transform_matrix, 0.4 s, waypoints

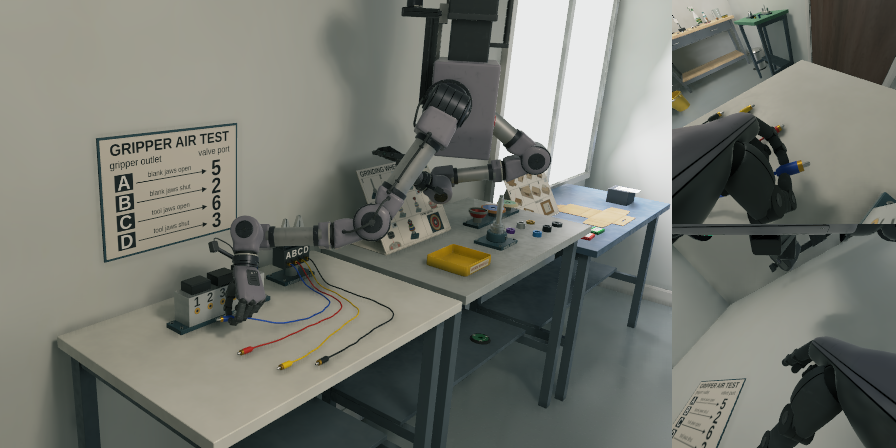R 226 -74 305, 82 54 -17, 27 -10 96, 96, tips 15 -12 123, 26 105 124, 5 106 125, -16 106 122, -40 102 103. L 495 547 40, 35 10 -93, 69 -70 19, 3, tips 15 -33 108, 22 -56 109, 5 -45 63, -12 -42 56, -28 -40 51. Base. Camera -9 1887 746, 18 -94 -30, -98 -20 5
right matrix: -0.500 0.266 0.824 0.226 0.835 -0.105 0.540 -0.074 0.230 0.958 -0.169 0.305; gripper: 0.096; thumb: 0.015 -0.012 0.123; index: 0.026 0.105 0.124; middle: 0.005 0.106 0.125; ring: -0.016 0.106 0.122; little: -0.040 0.102 0.103
left matrix: 0.635 0.690 0.349 0.495 0.708 -0.700 0.096 0.547 0.310 0.186 -0.932 0.040; gripper: 0.003; thumb: 0.015 -0.033 0.108; index: 0.022 -0.056 0.109; middle: 0.005 -0.045 0.063; ring: -0.012 -0.042 0.056; little: -0.028 -0.040 0.051
base: 0.000 0.000 0.000

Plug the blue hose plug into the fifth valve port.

right matrix: -0.491 0.259 0.832 0.225 0.840 -0.111 0.531 -0.074 0.230 0.960 -0.163 0.305
left matrix: 0.905 0.231 0.357 0.465 0.270 -0.961 -0.065 0.490 0.328 0.155 -0.932 0.060; gripper: 0.001; thumb: 0.017 -0.043 0.104; index: 0.021 -0.047 0.104
